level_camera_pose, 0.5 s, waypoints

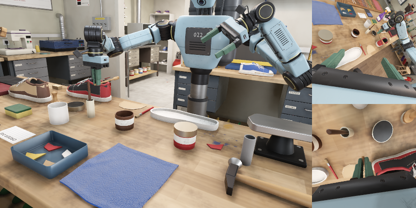R -260 230 920, 0 100 0, -87 0 49, 7. L 212 50 819, -81 59 1, -28 -40 87, 110. Camera 359, 1 33 94, 100 -3 0
R435558480500600500413500549007 L553513455419559501472460587110

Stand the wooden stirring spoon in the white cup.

R435554479501600496412503548000
